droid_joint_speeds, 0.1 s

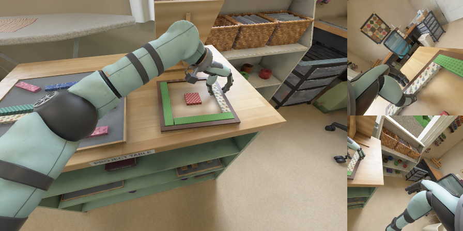R joints 152 114 -70 133 -138 151 -158, 405 -335 984, -1 10 -99, 82 -56 -7, 81, tips 13 -10 103, 18 89 104, 3 90 105. L joints 113 21 -55 53 118 -71 -13, 669 -152 808, 4 -18 -98, -13 97 -19, 29, tips 13 -18 105, 17 -59 105, 4 -60 106. Torso joints 35. Base. Camera 325 -2 1091, 64 0 -77, 0 -100 0

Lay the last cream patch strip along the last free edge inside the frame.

[0.00, 0.00, 0.00, 0.00, 0.00, 0.00, 0.00, 0.00, 0.000, 0.000, 0.000, 0.000, 0.000, 0.000, 0.000, 0.000, 0.000, 0.01, 0.01, 0.00, 0.03, 0.00, -0.01, 0.03, 0.63, 0.000, 0.000, 0.000, 0.000, 0.000, 0.000, 0.000, 0.000, 0.000, 0.000, 0.000, 0.000, 0.00]
